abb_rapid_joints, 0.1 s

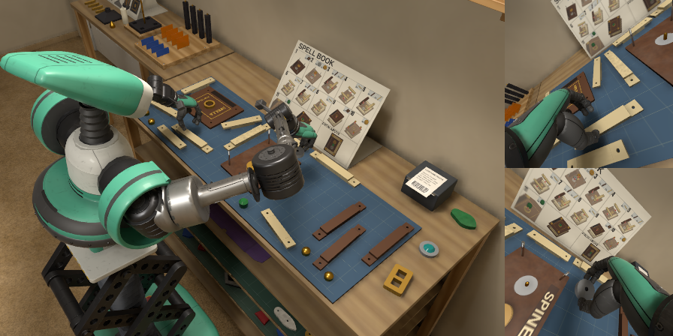R joints 119 35 -121 95 71 -53 70, 600 -120 122, 0 0 -100, 100 0 0, 36, tips 15 21 124, 24 72 125, 6 72 125, -10 43 56, -22 42 51. L joints 15 59 -12 135 38 -85 48, 434 256 79, 0 0 -100, -100 -10 0, 36, tips 15 -21 124, 24 -72 125, 7 -72 125, -10 -40 66, -21 -39 60. Torso joints 258. Base. Camera -193 -859 1081, 46 56 -70, 77 -63 0
T_ROB_R: MoveAbsJ [119.0,34.9,-120.9,95.2,71.3,-53.2,70.1], vmax, fine, tool0;
T_ROB_R: g_MoveTo 35.7;
T_ROB_R: Set_thumb [15.3,21.1,124.0];
T_ROB_R: Set_index [23.7,71.9,125.0];
T_ROB_R: Set_middle [6.0,71.7,124.7];
T_ROB_R: Set_ring [-10.1,43.1,55.7];
T_ROB_R: Set_little [-22.0,42.1,50.7];
T_ROB_L: MoveAbsJ [14.6,59.4,-12.2,134.7,37.7,-84.6,48.3], vmax, fine, tool0;
T_ROB_L: g_MoveTo 36.0;
T_ROB_L: Set_thumb [14.9,-21.4,124.3];
T_ROB_L: Set_index [23.7,-72.4,125.5];
T_ROB_L: Set_middle [6.6,-72.3,125.1];
T_ROB_L: Set_ring [-9.7,-40.2,66.2];
T_ROB_L: Set_little [-21.3,-38.9,59.8];
Set_torso [257.6];
Set_base [0.0,0.0,0.0];

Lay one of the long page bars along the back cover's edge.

T_ROB_R: MoveAbsJ [118.2,27.4,-119.3,95.0,70.6,-56.1,77.3], vmax, fine, tool0;
T_ROB_R: g_MoveTo 21.0;
T_ROB_R: Set_thumb [15.8,32.3,122.0];
T_ROB_R: Set_index [23.5,67.5,124.3];
T_ROB_R: Set_middle [6.0,66.3,123.3];
T_ROB_R: Set_ring [-10.4,42.5,56.0];
T_ROB_R: Set_little [-21.7,42.1,50.6];
T_ROB_L: MoveAbsJ [11.7,59.1,-13.5,133.6,34.5,-81.4,48.7], vmax, fine, tool0;
T_ROB_L: g_MoveTo 35.8;
T_ROB_L: Set_thumb [15.1,-21.4,124.4];
T_ROB_L: Set_index [23.7,-72.1,125.5];
T_ROB_L: Set_middle [6.6,-72.5,125.2];
T_ROB_L: Set_ring [-9.5,-40.2,66.4];
T_ROB_L: Set_little [-21.1,-38.8,60.1];
Set_torso [258.5];
Set_base [0.1,0.1,0.0];
